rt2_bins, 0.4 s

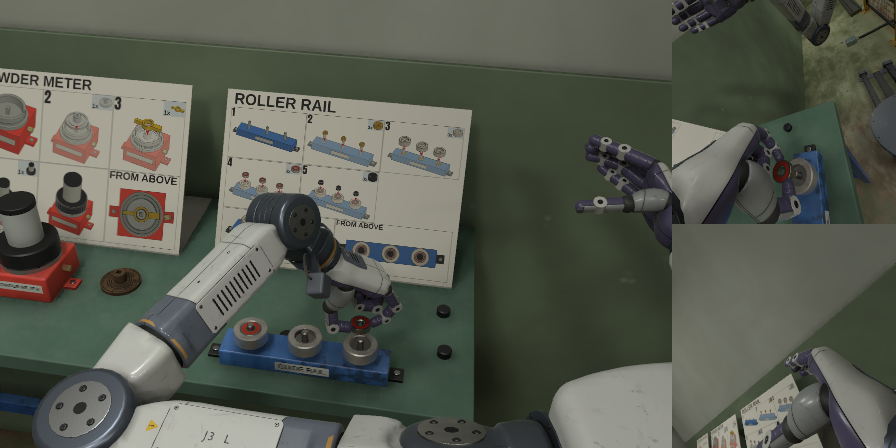R 498 -33 1180, 38 92 4, 87 -37 31, 96, tips 15 -12 123, 21 106 124, 4 106 125, -13 107 122, -28 104 102. L 439 269 962, 1 0 -100, -24 97 0, 14, tips 18 -26 107, 17 -66 108, 6 -45 63, -10 -42 56, -22 -41 51. Base. Camera -279 346 1640, 82 -4 -57, -4 -100 2

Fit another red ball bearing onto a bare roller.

0 128 128 128 128 128 128 0 128 128 128 128 128 128 128 128 128 128 128 128 128 128 128 126 127 126 128 128 128 255 128 128 128 128 128 128 128 128 128 128 128 128 128 128 128 128 128 128
